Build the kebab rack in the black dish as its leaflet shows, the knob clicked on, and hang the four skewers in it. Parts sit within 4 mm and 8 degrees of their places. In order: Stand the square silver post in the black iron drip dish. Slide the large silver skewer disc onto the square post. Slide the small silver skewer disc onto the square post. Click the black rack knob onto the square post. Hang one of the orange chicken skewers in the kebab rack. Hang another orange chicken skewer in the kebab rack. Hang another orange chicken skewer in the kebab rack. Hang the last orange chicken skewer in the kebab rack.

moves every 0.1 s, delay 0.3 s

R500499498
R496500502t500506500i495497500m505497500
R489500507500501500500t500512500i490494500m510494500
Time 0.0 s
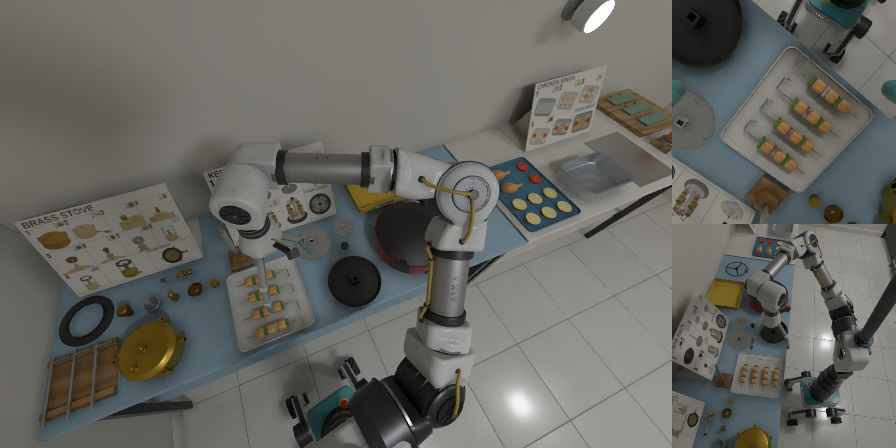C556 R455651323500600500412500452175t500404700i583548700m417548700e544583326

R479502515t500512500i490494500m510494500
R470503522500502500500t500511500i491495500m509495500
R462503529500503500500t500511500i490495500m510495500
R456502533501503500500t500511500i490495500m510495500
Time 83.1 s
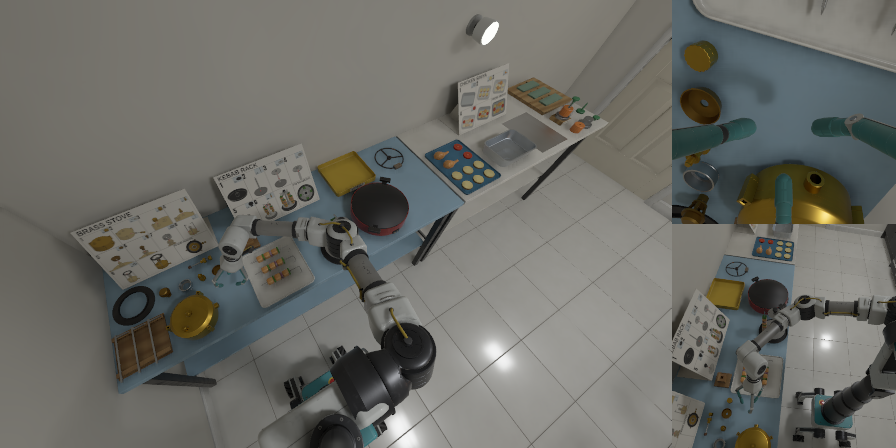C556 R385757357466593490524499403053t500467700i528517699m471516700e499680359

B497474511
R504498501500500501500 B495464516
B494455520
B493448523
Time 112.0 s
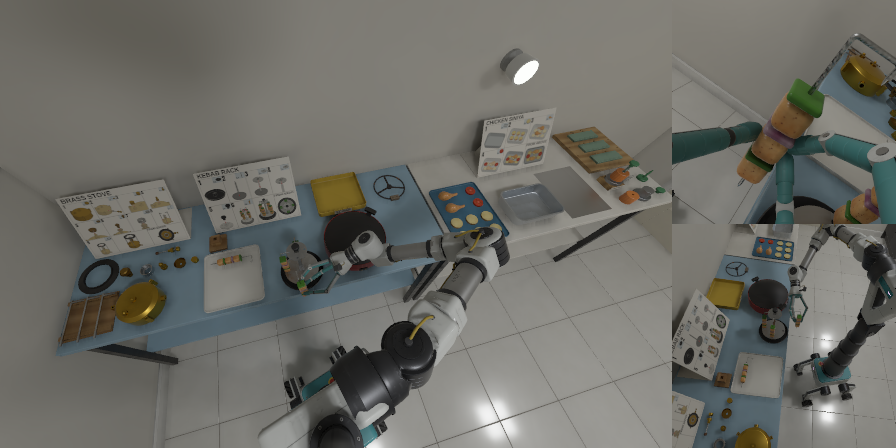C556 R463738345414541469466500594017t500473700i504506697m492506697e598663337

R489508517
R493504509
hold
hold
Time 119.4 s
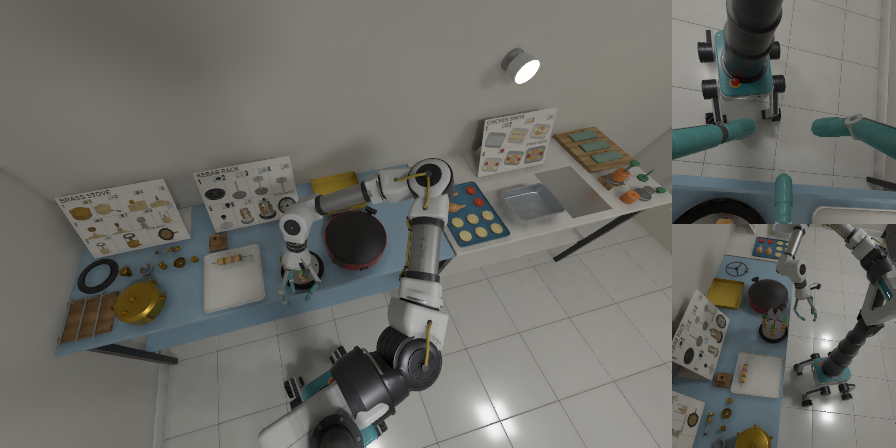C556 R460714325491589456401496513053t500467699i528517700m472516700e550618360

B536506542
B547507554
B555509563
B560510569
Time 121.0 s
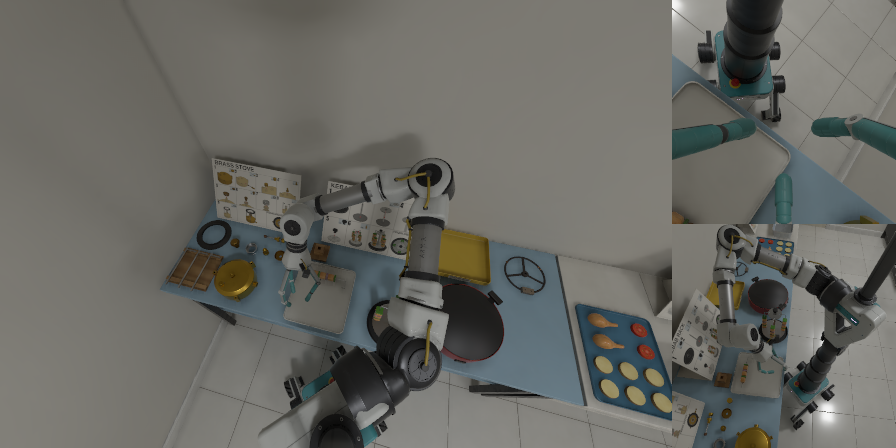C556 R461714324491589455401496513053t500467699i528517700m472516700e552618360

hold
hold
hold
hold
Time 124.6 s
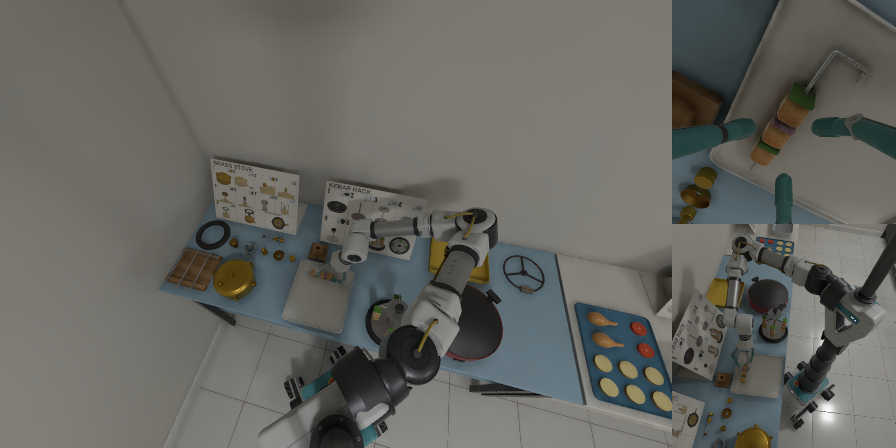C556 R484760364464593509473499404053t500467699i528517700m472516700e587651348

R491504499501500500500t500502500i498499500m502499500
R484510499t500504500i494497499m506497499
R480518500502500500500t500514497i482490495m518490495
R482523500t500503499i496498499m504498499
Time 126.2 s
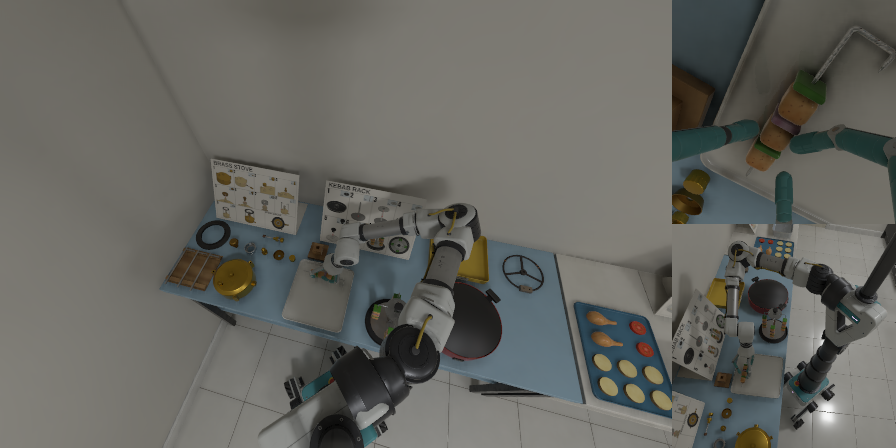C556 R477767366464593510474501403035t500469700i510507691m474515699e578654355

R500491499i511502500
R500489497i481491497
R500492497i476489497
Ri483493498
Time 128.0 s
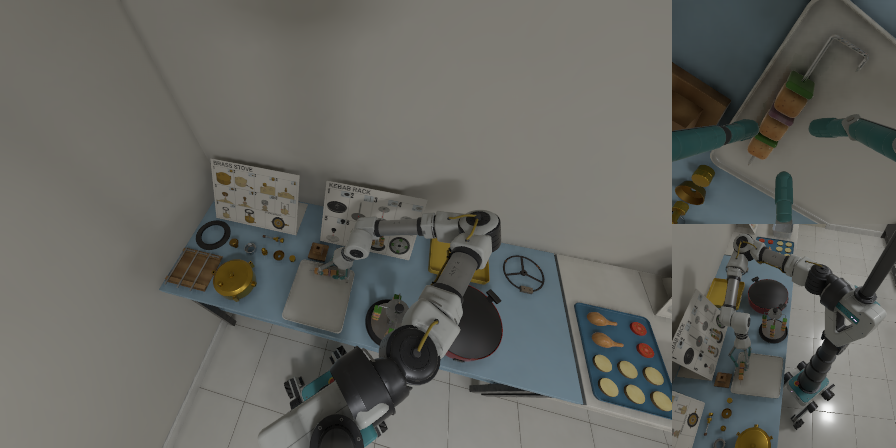C556 R487761367463593506483500401048t500469700i527515700m474515699e590652345

R491504498502500499500
R484510499503500499500
R480518499504500499500
R483523499e477505516
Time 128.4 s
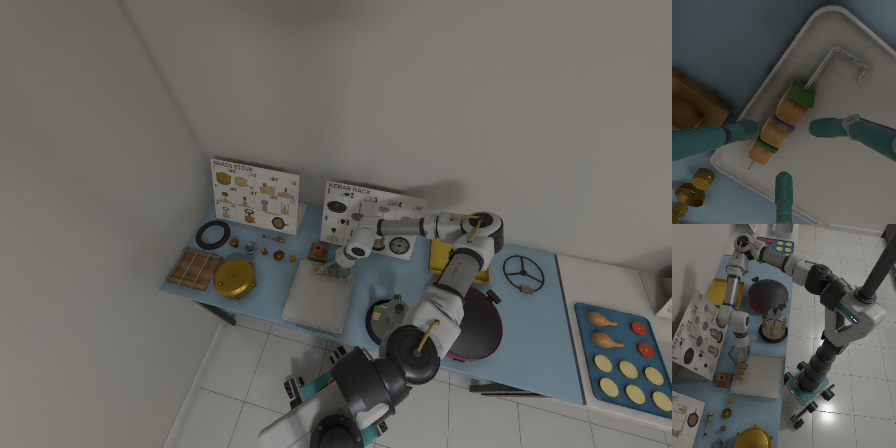C556 R487761367463593506484500401048t500469700i527515700m474515699e590652346

R490522498502500500500e484508510
R496518498e491508505
R499510498e499507500
R500504498
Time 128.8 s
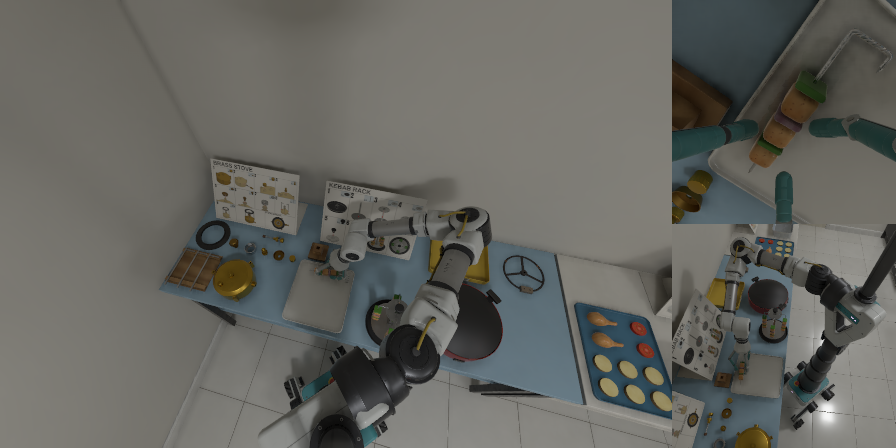C556 R482766367464593509484504401048t500469700i527515700m474515699e583653351

Ri503502501
Ri504502502
Ri505503502
hold
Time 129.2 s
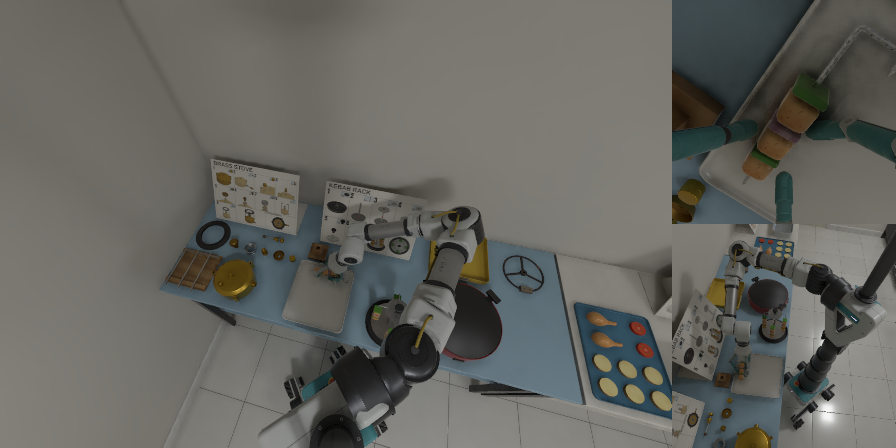C556 R481771368464593510484504401046t500469700i523514698m474515699e581656353

R500501500500500500500i506503503
R500500500499500500500i507503503
R501501501498500500500i508503503
R502503500498500500500
R502503500i508503503
R501503499499500500500i510502503
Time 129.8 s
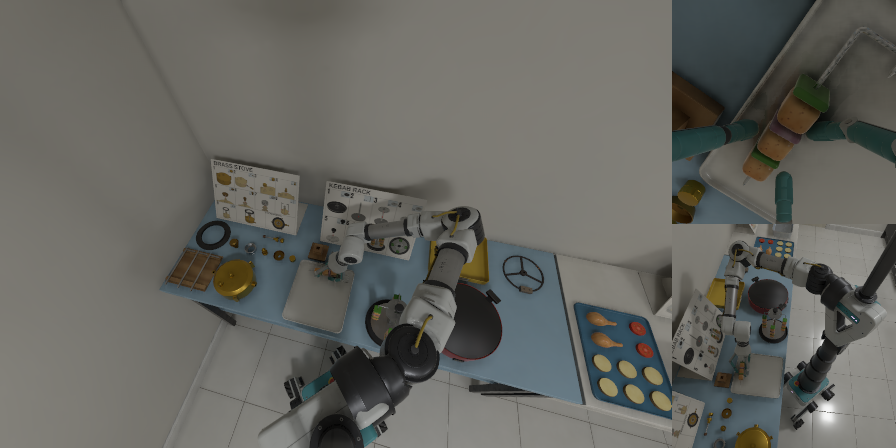C556 R481771368464593509484503401046t500469700i524515699m474515699e581655352

hold
Ri512502503
hold
Rt500503500i504498502m502499501
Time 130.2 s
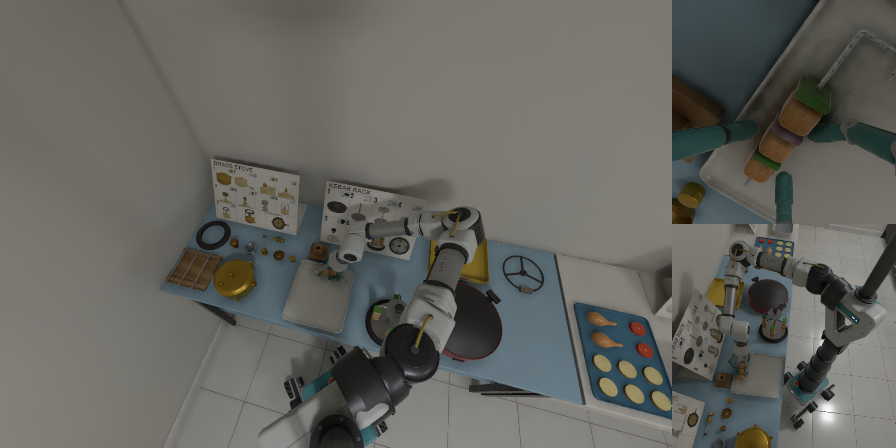C556 R481771369464593507484501401046t500469700i523516699m474515699e581656353

Rt500506500i499497501m504498501
Ri498496501m504498500
R500502499t500506500i497496501m505497500
Rt500506500i498496501m505497500
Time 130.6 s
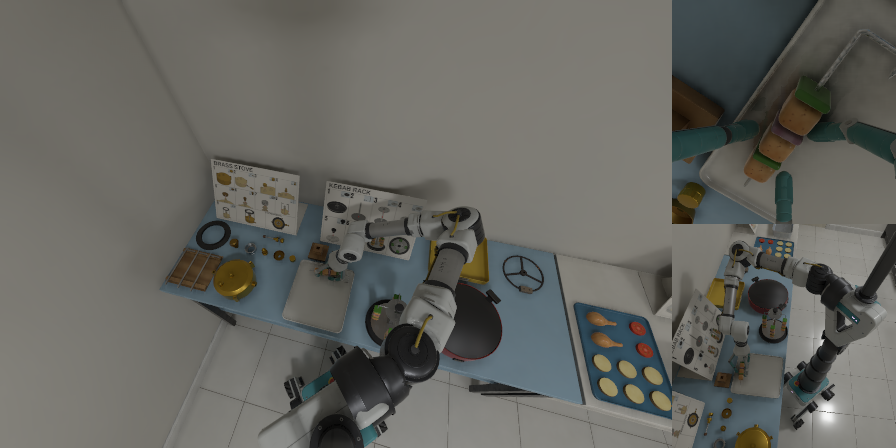C556 R482771368464593507484501401042t500472700i522515699m475514700e581656353

Rt500501500i498497501m505497500
Ri497496500m501499499
Ri497496500
Ri497496500
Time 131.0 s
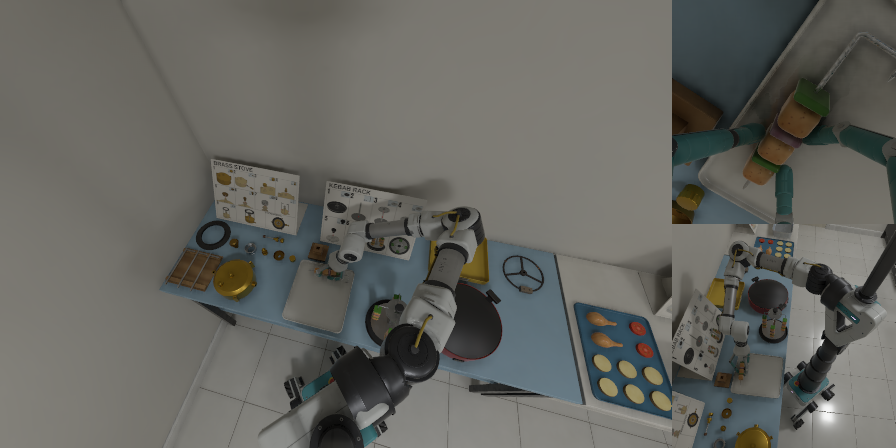C556 R482772368464593507484501401032t500476700i517512699m480512700e581656352

Rt500503499i500498500m501499500
Rt500509497i493494497m509494497
Rt500516495i485489493m517490494
Rt500519494i481486491m520488492
Rt500516495i488488494m510490496
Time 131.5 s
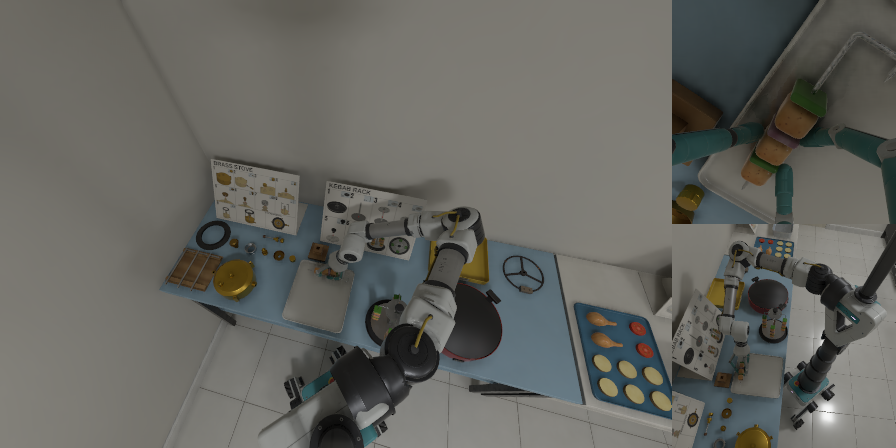C556 R482772368464593507484501401029t500475700i514511699m482511699e581656352

Rt500513497i498490499m499492500
R500498498i502489500m496492501
R500497498t500514496i502488499m497491500
R500494498t500516495
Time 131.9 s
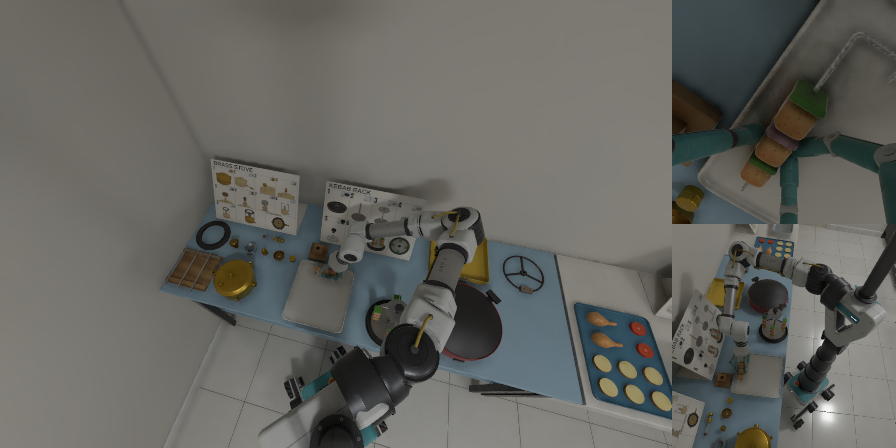C556 R482772368464593507484501401019t500476699i505510696m492510696e581656352

R499491498
R499488498t500515496i502488499m497491500
R499485498
R499480499i502486498m497490499
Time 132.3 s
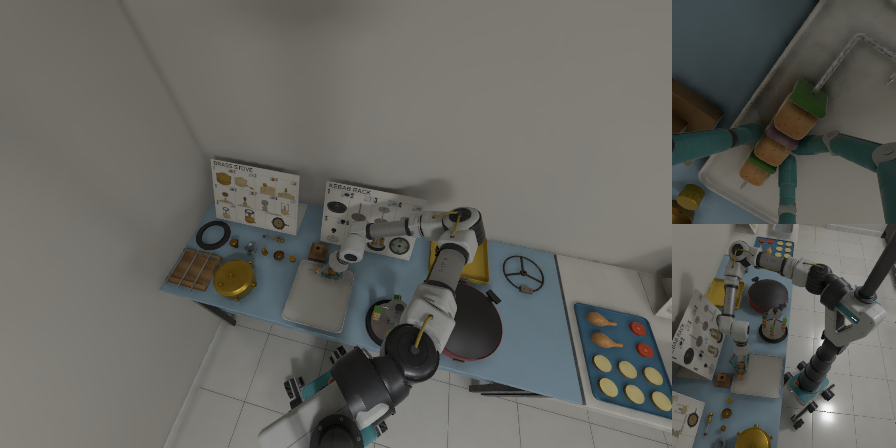C556 R482771368464593507484501401019t500476699i506509697m491509697e582655351

R499478499t500517495i500485497m498489498
R500479498t500519494i499484496m500487497
R500483498t500520494i498483496
R500489499i499483496m499488498
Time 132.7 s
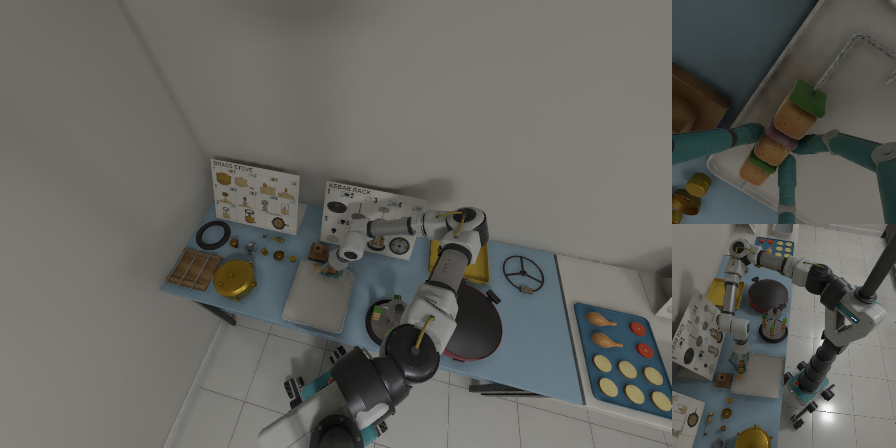C556 R482765368464593507484501401019t500475699i507508697m491508697e584654350

Rt500521494i499484497m498487499
R499497498
hold
hold
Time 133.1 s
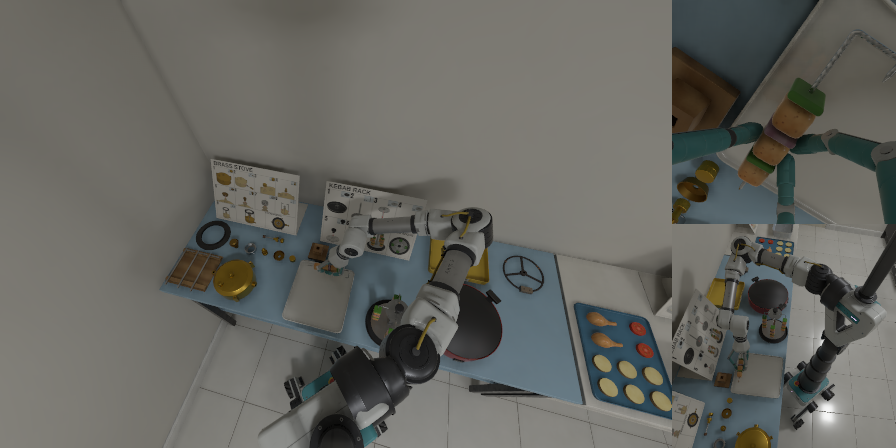C556 R482761368464593507484501401018t500474699i506507697m491507697e585653349

R504496496500502498500
R510494494499505495500
R517490491498509491500
R523487490497513489500
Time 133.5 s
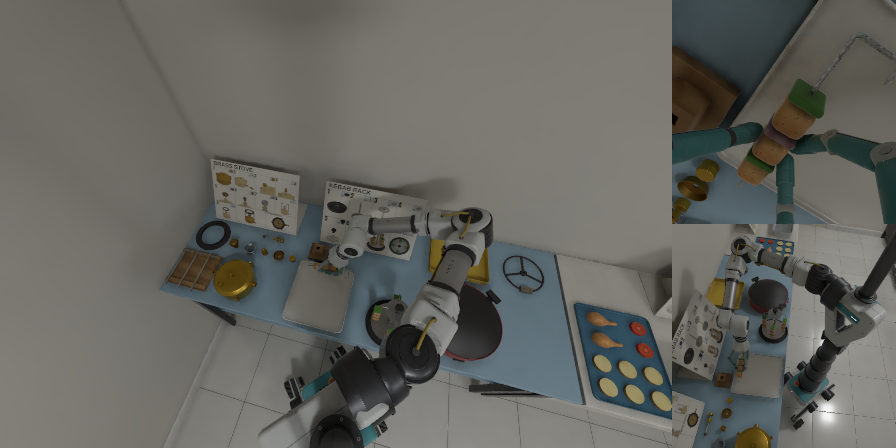C556 R482761368465593507483501401018t500474699i506507697m491507697e586653349

R529484489496515487500e507490496
R533483490496517485500
R535483492495517485500
R536483495494517485500
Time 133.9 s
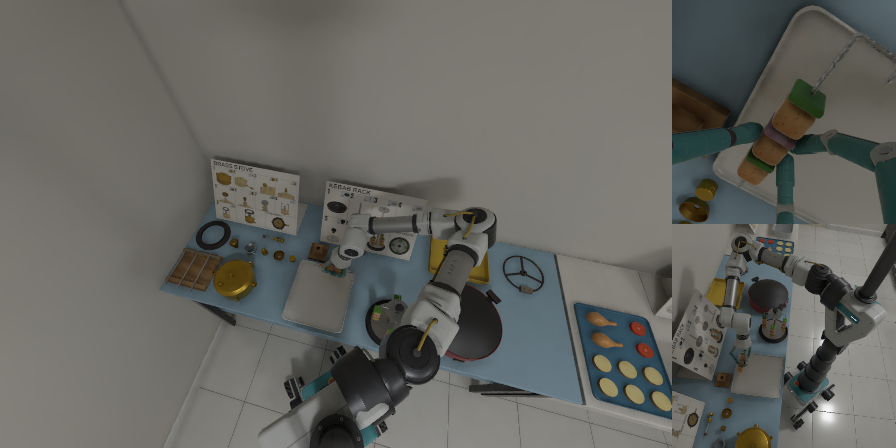C556 R489758365475596508472500404018t500474699i506507697m491507697e587651348

R536483498492517485500
R537483501491517485500
R538484503491517486500
R539485504491517487500
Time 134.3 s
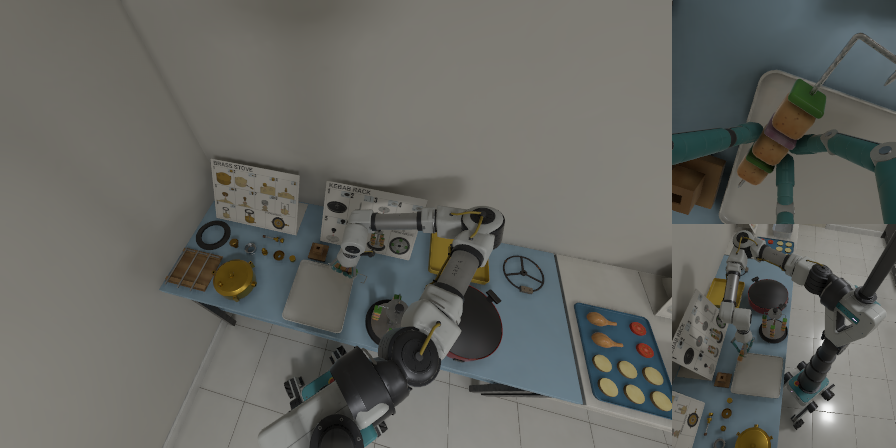C556 R503752363493600504453501412018t500474699i506507697m491507697e589648346

R540486504490517487500
R539486504489517487500
R539487504488517488500
R539488504488517489500e506499494
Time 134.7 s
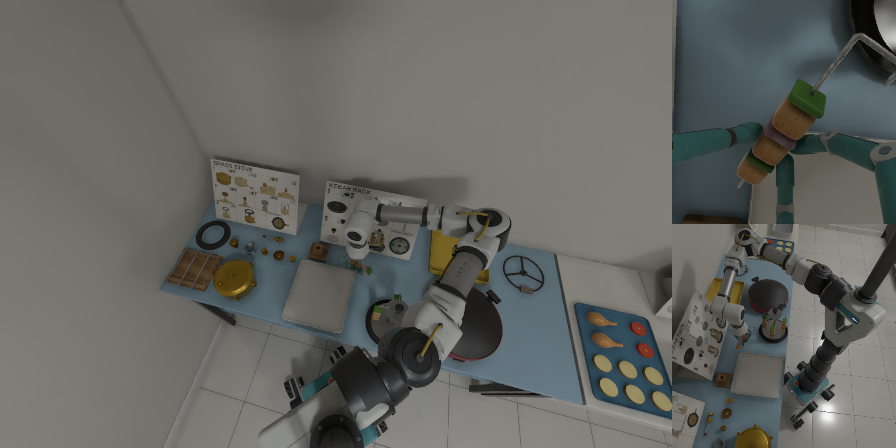C556 R519747363510599491434500425018t500474699i506507697m490507697e592647344

R539489503488517490500
R538489501488517490500t500522493i500485497
R538490498487517491500
R537491496486517492500
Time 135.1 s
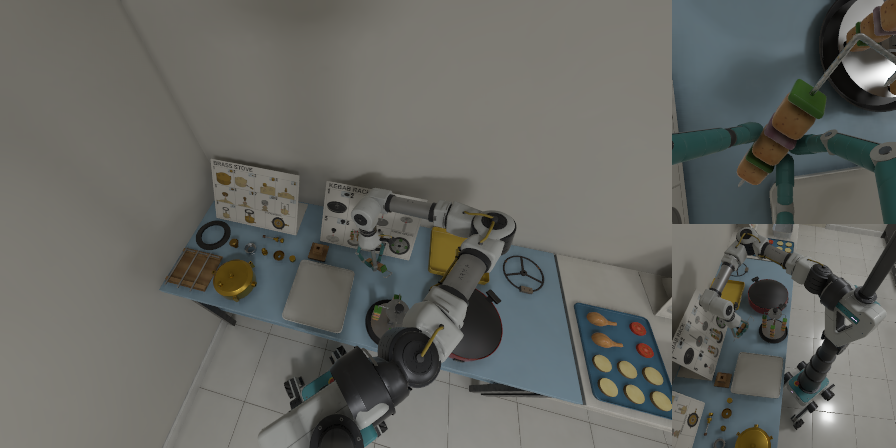C556 R534743364519594473420499441018t500474700i506507697m490507697e594647342

R536493493486517493500
R535494489486517493500
R533495484485517494500
R532495480485517494500
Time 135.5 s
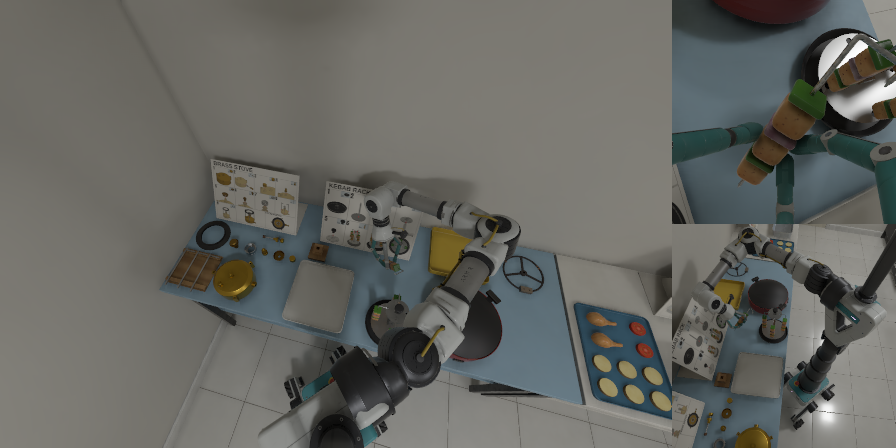C556 R546740362520587456410499457018t500474699i506507697m490507697e596648340

R531497476485517496500
R529498472485517497500
R527500466484517498500
R525500460484517498500
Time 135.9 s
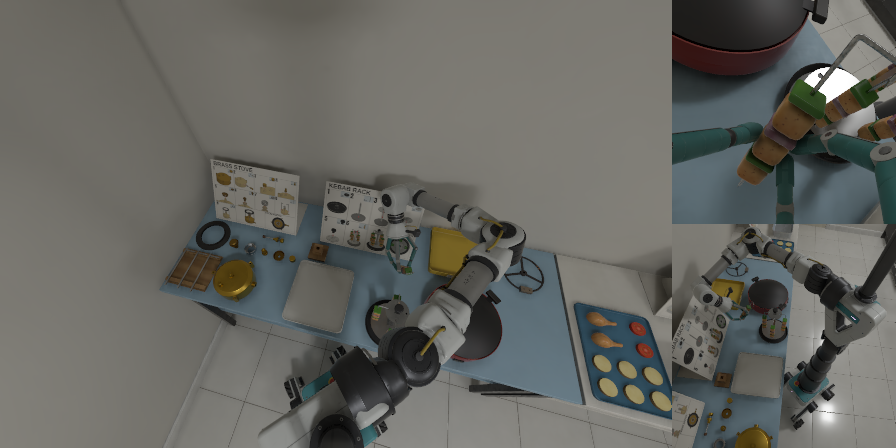C556 R558738354513575435402499479018t500474699i506507697m490507697e601651335

R523502454484517499500
R522503448484517500500
R519504442484517501500
R517505438485517502500
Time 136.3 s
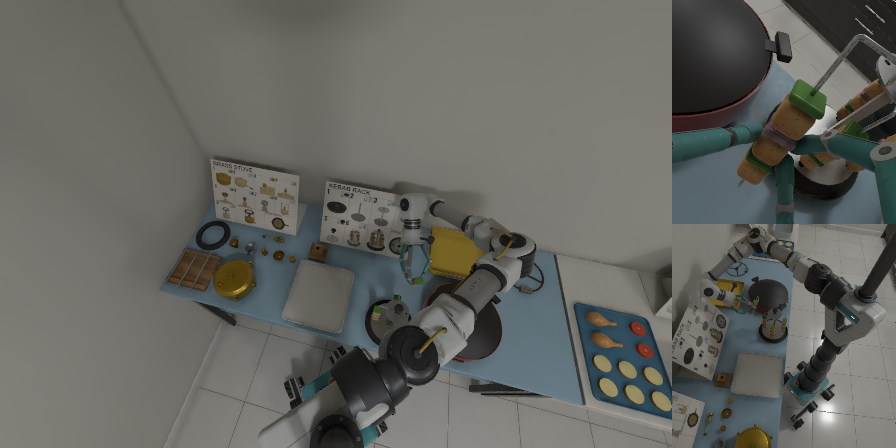C556 R566737340498561421400498501018t500474699i506507697m490507697e607654326

R511507439486516502500
R504508444487514502500
R491509461491510501500
R481510478
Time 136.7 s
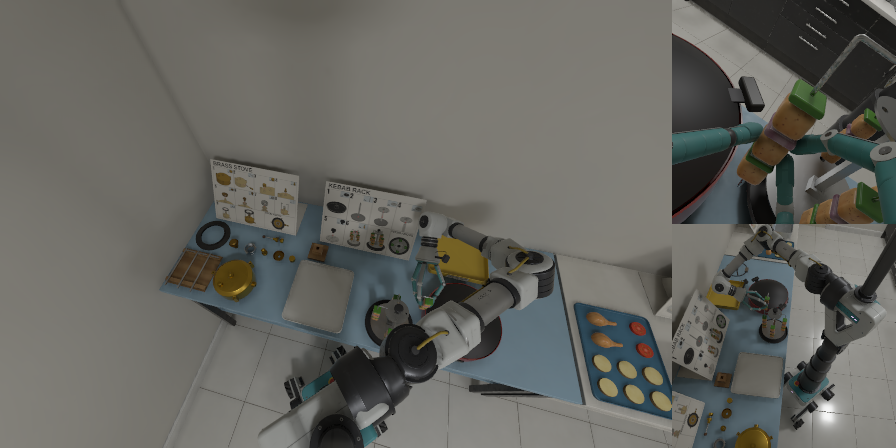C556 R570738319480545413402498521018t500474699i506507697m490507697e614655313

R476510492498502500500
R478509498
R485505499
Re496496508
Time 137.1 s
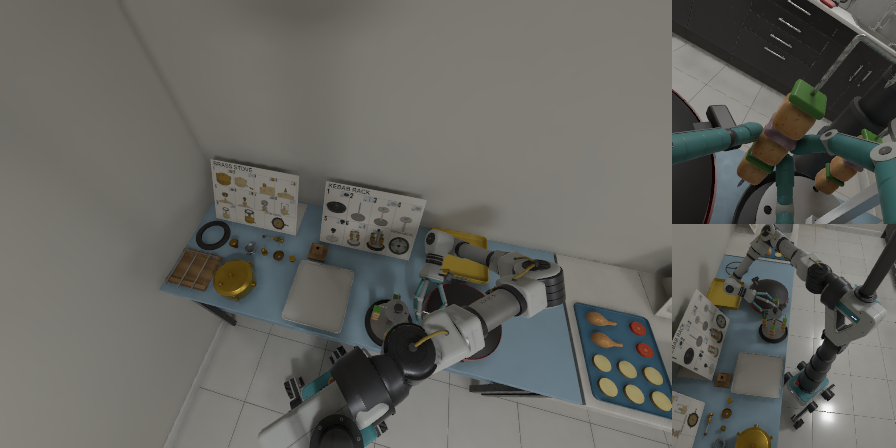C556 R565742309472537412405499530018t500474699i506507697m490507697e614655312

Re498496505
hold
hold
hold
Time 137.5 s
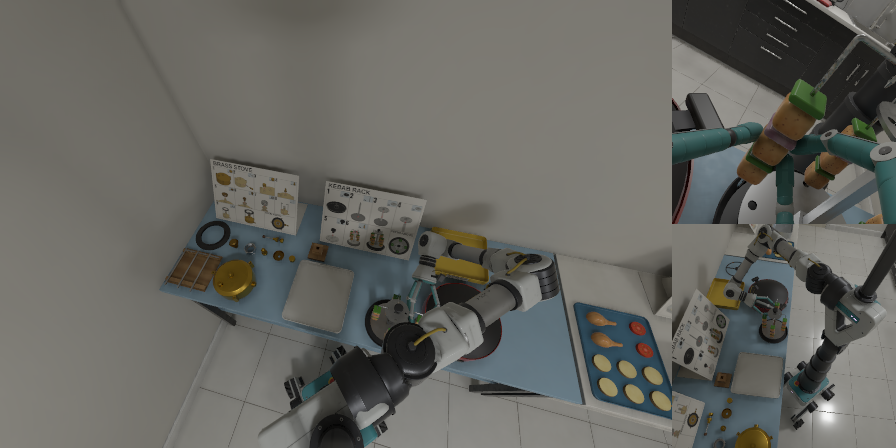C556 R561743309472537411405499530018t500474699i506507697m490507697e613655315

R496500500501500501500
R492501501
R488501502502501501500
R487501503
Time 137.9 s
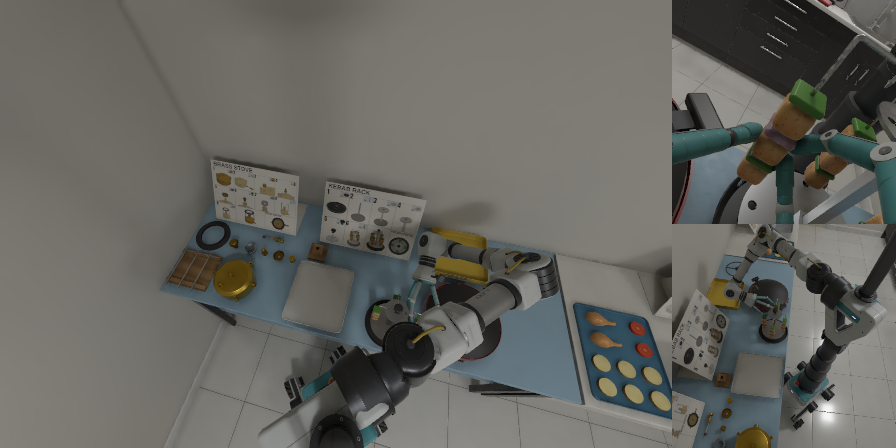C556 R561744309472537412405499530018t500474699i506507697m490507697e613655316

R489500502
R492501501501500500500
R494501500
R497502500501500500500
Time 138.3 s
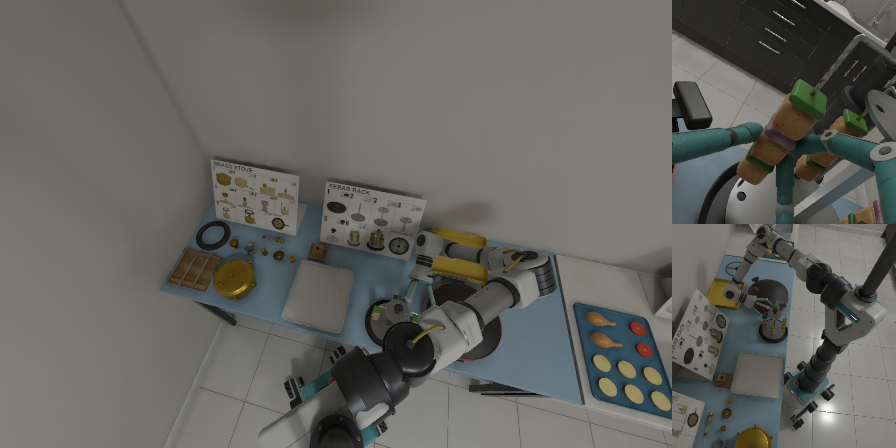C556 R557745311471538412405497531018t500474699i506507697m490507697e612655318

R498504499
R499506499
R499507498
R500508499
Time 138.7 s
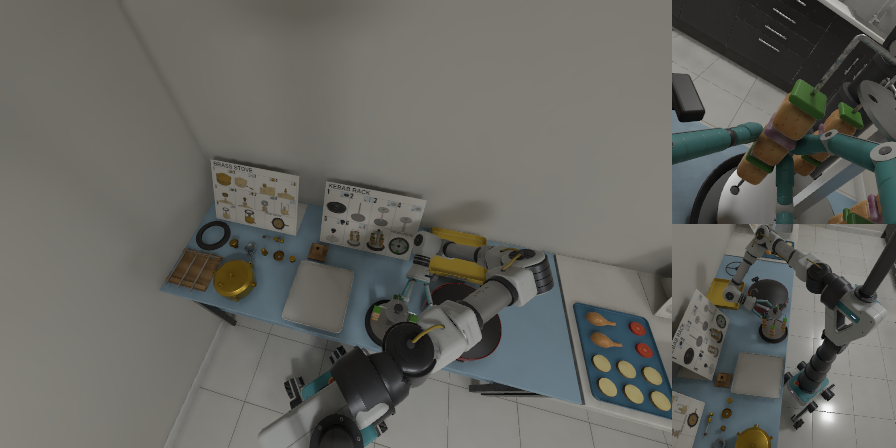C556 R556746311471539413405497531018t500474699i506507697m490507697e611655319

R499508499501500501500
R499508499501500502500
R499506499501500503500
R499504499501500503500
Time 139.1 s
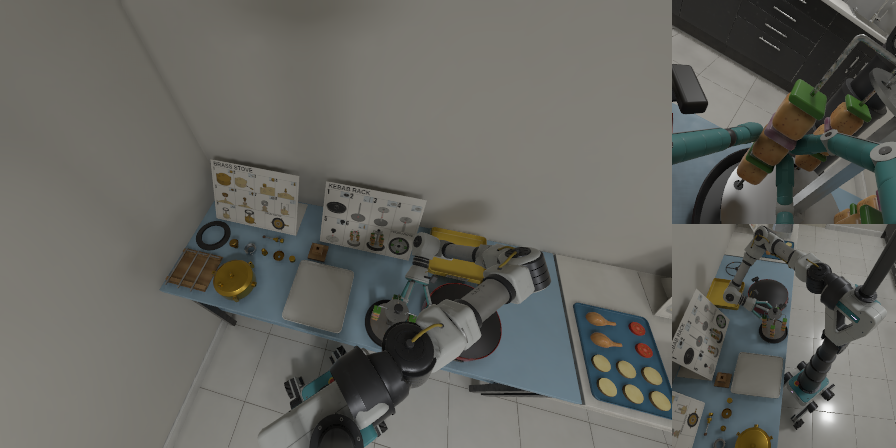C556 R556749311470539413405497531018t500474699i506507697m490507697e610656321

R499502499
R499500498501500501500
hold
hold
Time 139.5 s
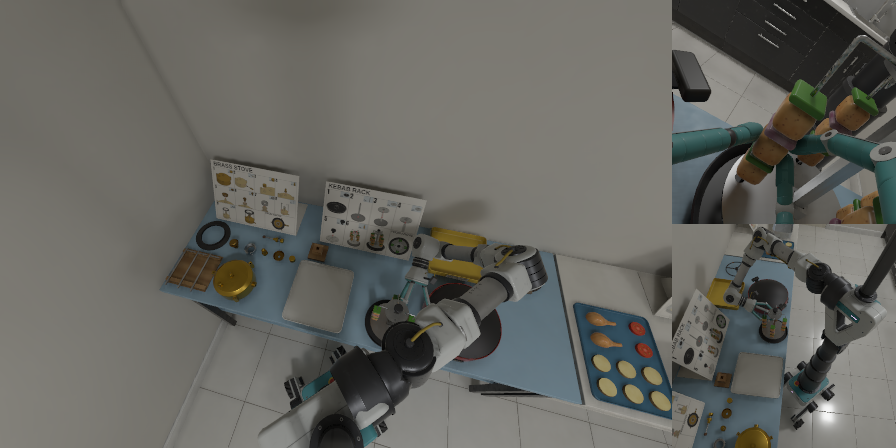C556 R556751311469539413405493531018t500474699i505507697m490506697e609656322

hold
Rt500512497i500494499m500494499
R499499499t500501500i500500501m501500500
Rt500499500i501500500m499500500
Rt500499500i502500500m498501500
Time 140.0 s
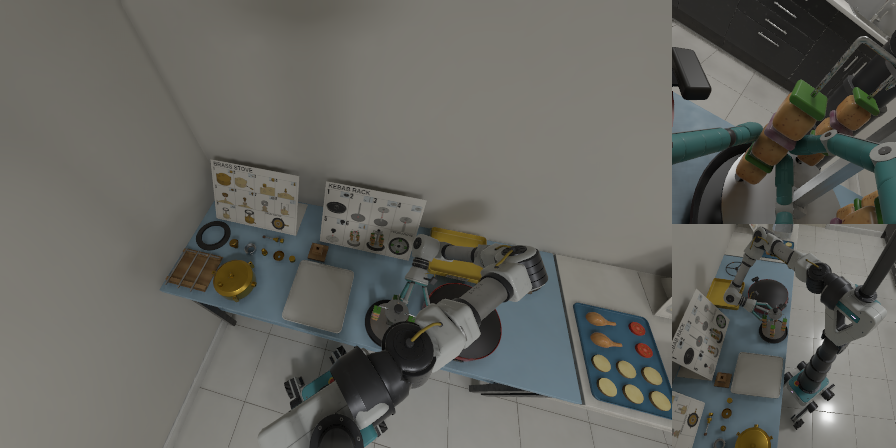C556 R556752311469539413405493531018t500474699i505507697m490506697e609656322

R499499498500501500500t500499500i503501500m497501500
R500498498500503500500t500498500i504501500m496501500
R501498498500506500500t500492499i515506501m487507501
R503499497500510500500t500489500i519508502m485508502
R504499497500512500500t500493500
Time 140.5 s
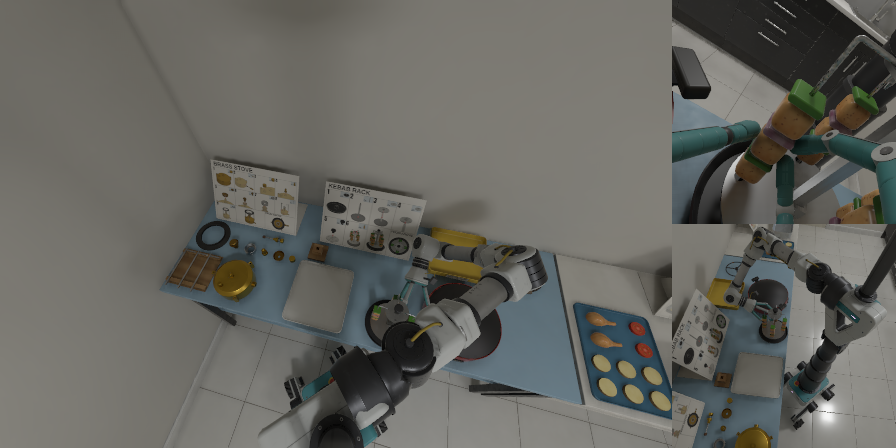C556 R555752311469539413405493531024t500470700i507509697m488508697e610656321

R504499497500512500500t500500501i509503501m494503501e508494489
R502499498501508500500t500504500e505494494
Rt500505500
Rt500504499i501500500
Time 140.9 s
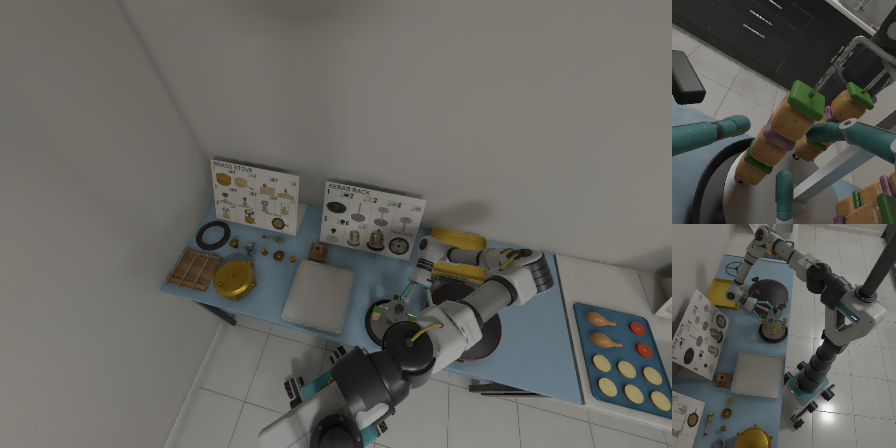C556 R556752311459539418410493542054t500461700i525516699m473516699e612655317

Rt500503500
hold
R500498499
R503496503
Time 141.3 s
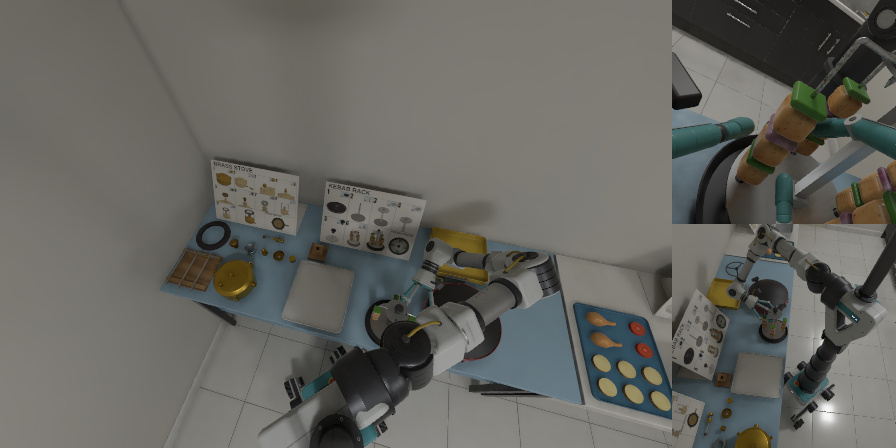C556 R556752311455540420412493547052t500467699i528516699m473516699e613654316

R506494508
R508491515
R509488521
R511485525
R515483525
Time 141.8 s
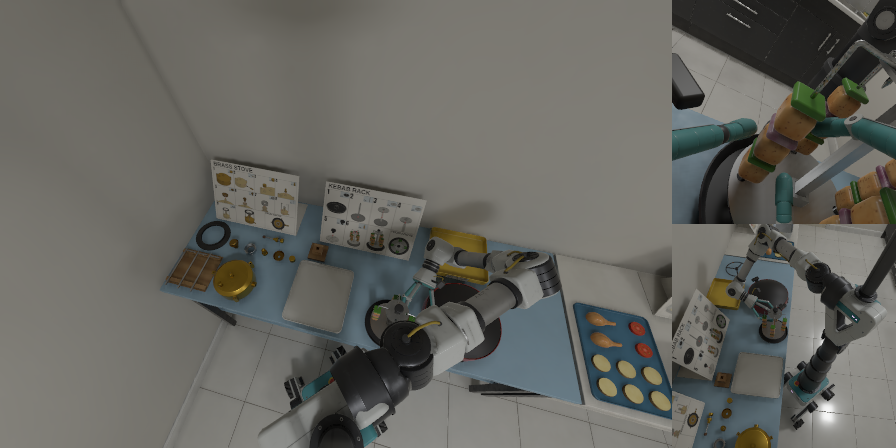C556 R557751313455539420412493547052t500467700i528516699m473516699e613654316

R523481514
R531480502m499500500
R535475497
R535471499499500500500
